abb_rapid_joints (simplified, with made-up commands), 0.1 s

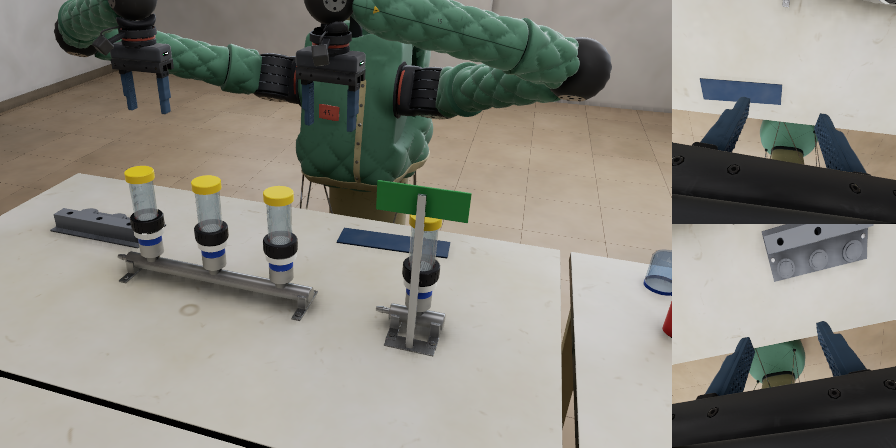R joints 116 49 -89 105 -69 105 -122, 704 -238 261, 0 0 -100, 1 -100 0, 68. L joints 115 41 -87 99 112 -105 57, 731 162 283, 0 0 -100, -8 -100 0, 71. Torso joints 418. Base. Camera 1671 494 612, -83 -28 -48, -33 95 1
T_ROB_R: MoveAbsJ [115.7,49.4,-89.1,104.9,-68.7,104.5,-121.9], v10, fine, tool0;
T_ROB_R: g_MoveTo 67.7;
T_ROB_L: MoveAbsJ [115.1,40.8,-87.5,99.1,112.0,-104.7,57.0], v10, fine, tool0;
T_ROB_L: g_MoveTo 70.7;
Set_torso [418.2];
Set_base [0.0,0.0,0.0];

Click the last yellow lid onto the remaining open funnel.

Stop;
